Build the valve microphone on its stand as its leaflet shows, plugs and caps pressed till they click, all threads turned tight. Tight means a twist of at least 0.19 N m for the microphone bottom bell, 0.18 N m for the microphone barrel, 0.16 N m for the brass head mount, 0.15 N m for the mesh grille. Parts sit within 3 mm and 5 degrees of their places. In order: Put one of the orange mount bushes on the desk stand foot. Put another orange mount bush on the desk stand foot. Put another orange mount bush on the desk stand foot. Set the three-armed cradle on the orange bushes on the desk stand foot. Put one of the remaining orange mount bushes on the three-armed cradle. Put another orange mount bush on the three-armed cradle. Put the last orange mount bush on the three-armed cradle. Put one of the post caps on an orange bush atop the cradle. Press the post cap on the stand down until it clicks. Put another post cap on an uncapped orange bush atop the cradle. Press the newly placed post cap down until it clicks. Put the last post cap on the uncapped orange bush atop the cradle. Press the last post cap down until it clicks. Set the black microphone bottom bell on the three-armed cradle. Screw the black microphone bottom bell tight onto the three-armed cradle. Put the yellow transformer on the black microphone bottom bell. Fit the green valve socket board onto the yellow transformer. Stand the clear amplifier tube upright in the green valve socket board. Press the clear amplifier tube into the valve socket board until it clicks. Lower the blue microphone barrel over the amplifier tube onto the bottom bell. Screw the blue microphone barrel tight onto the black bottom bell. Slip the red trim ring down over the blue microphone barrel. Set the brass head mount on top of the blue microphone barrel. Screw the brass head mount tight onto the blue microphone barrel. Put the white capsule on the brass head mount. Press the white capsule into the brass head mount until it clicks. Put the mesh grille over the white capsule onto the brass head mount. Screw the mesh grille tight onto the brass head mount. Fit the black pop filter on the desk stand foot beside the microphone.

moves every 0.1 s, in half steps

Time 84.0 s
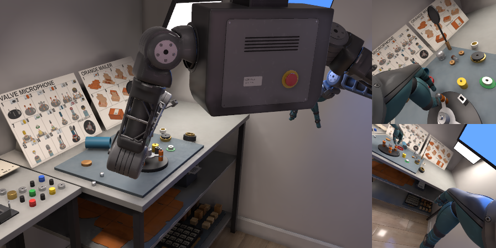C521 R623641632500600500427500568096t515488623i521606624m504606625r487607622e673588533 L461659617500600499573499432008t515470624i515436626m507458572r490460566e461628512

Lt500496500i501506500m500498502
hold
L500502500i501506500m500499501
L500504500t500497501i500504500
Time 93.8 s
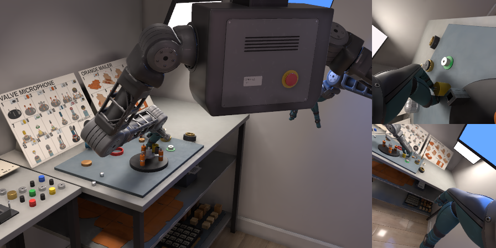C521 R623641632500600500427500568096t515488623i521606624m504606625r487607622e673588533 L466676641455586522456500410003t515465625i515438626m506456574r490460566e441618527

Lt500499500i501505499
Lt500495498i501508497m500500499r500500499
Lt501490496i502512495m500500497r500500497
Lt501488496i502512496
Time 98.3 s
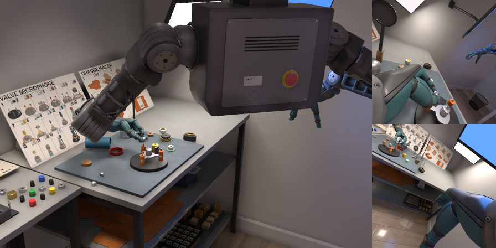C521 R623641632500600500427500568096t515488623i521606624m504606625r487607622e673588533 L461658618576551460454500411003t516465624i515440626m507456566r490458559e433610534

hold
hold
hold
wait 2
L500508500502500497500
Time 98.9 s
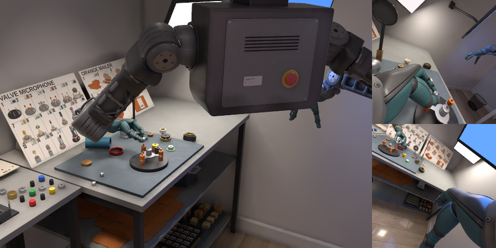C521 R623641632500600500427500568096t515488623i521606624m504606625r487607622e673588533 L460658618576551460453500411003t516465624i515440626m507456566r490458559e433610535

L498514499505500496500
L498518499505500496500
L498518499504500498500
L498518499
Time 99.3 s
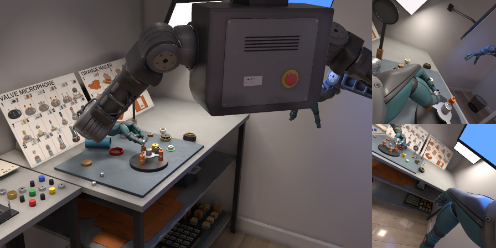C521 R623641632500600500427500568096t515488623i521606624m504606625r487607622e673588533 L460661618578550462453504412003t516465624i515440626m507456566r490458559e435611536

L500516500
L500510500
hold
hold
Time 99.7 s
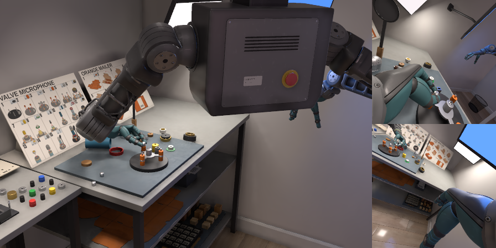C521 R623641632500600500427500568096t515488623i521606624m504606625r487607622e673588533 L460663618578550462453505412003t516465624i515440625m507456566r490458559e436611537

Lt500496499i500504499
Lt500499500i500501500
Lt500501500i500499500
Lt500503500i500497500
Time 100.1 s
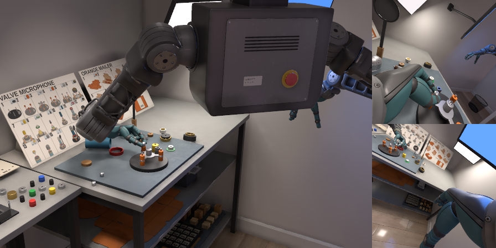C521 R623641632500600500427500568096t515488623i521606624m504606625r487607622e673588533 L460663618578550462453505412004t516466624i515439626m507456566r490458559e436611537

Lt500504500i500496500
hold
Lt500503500m500500502r500501503
Lt499502500m500499503r500501504
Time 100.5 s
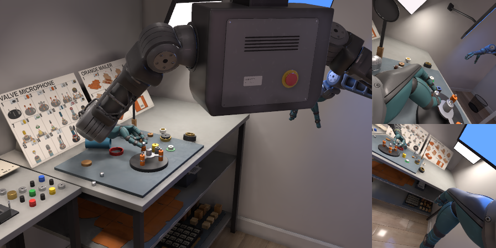C521 R623641632500600500427500568096t515488623i521606624m504606625r487607622e673588533 L460663618578550462453504412010t516470624i515435626m507456567r490458560e436611537

L500500500502498501500m499499504r500501505
L500498500503494512500m499500502
L501494498505490523500m500500502
L503490495505486531500m500500502r500500501
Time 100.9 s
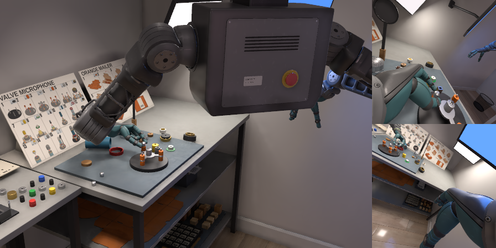C521 R623641632500600500427500568096t515488623i521606624m504606625r487607622e673588533 L460663618575557466457503410011t515471624i515435626m506455570r490459565e434611532

L505490496507484535500m500500502
L505490496507482535500m500500502
L507490497509482536500e467476447
L505492496506484536500e467474454
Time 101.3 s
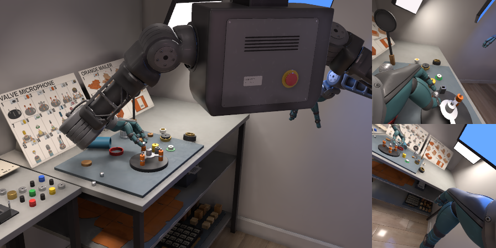C521 R623641632500600500427500568096t515488623i521606624m504606625r487607622e673588533 L461661618562575477468498405011t515471624i515435626m506455573r490459566e427608519

L505492496506484536500m500501501e472474460
L507492497507484535500
L508492496509484536500m500501501
L508494496509484536500
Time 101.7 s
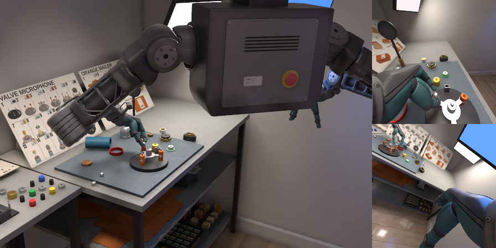C521 R623641632500600500427500568096t515488623i521606624m504606625r487607622e673588533 L461660618542590487480495402011t515471624i515435626m506456574r490459566e422603512

L507492497508484537500
L508494499506484536500
L508494499507482535500
L507494497507484535500
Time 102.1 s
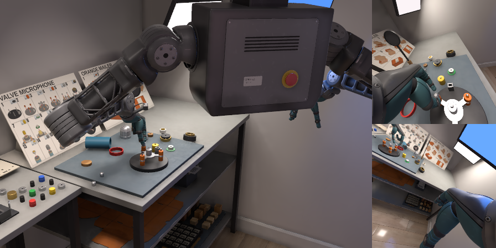C521 R623641632500600500427500568096t515488623i521606624m504606625r487607622e673588533 L462659617519598496493497400011t515471624i515435626m506457574r490459566e422603509

L506494499507486532500
L504496501504490525500
L502498501503492517500
hold
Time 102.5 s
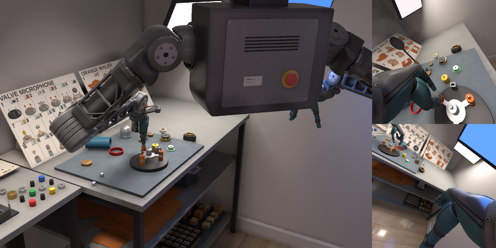C521 R623641632500600500427500568096t515488623i521606624m504606625r487607622e673588533 L462658618502600500501500400011t515471624i515435626m506457574r490459566e426606509

hold
hold
L500500500502500501500
hold
L500500500500500500500
